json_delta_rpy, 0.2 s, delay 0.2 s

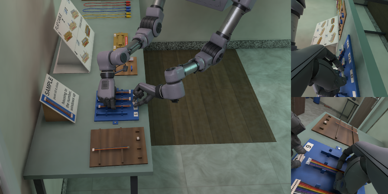R 679 -70 18, -9 11 -99, 86 50 -2, 1, tips 15 34 109, 22 55 110, 5 44 65, -12 42 57, -28 39 52. L 612 0 38, 58 -46 -67, 45 87 -21, 5, tips 15 -33 125, 22 -61 125, 5 -44 64, -12 -42 58, -28 -40 52. Base. Camera 1659 853 1146, -62 -47 -62, -61 79 1

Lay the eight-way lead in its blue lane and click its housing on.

{"right": {"position": {"x": 0.0, "y": -1.1, "z": -0.4}, "grip": 0.00}, "left": {"position": {"x": 0.9, "y": -1.2, "z": -2.9}, "grip": 0.00}}
